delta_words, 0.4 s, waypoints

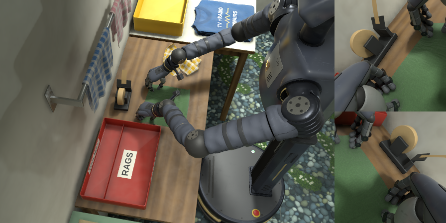R -14 1305 985, -3 100 -1, -97 -3 -26, 17, tips 16 33 123, 21 65 125, 4 66 125, -12 66 121, -28 68 109. L -45 1305 816, -3 100 2, 82 3 -57, 18, tips 15 -32 123, 21 -65 125, 4 -66 125, -12 -66 122, -27 -68 109. Base. Camera 2099, 3 84 54, 100 -3 0

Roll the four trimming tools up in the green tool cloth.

R right 2 down 8 away 2 tipaway 0 close 17t501514495i499489497m500495498r500493500l500494500 L down 6 near 1 tipaway 0 close 18t502484495i500511497m500505498r500508500l500507500
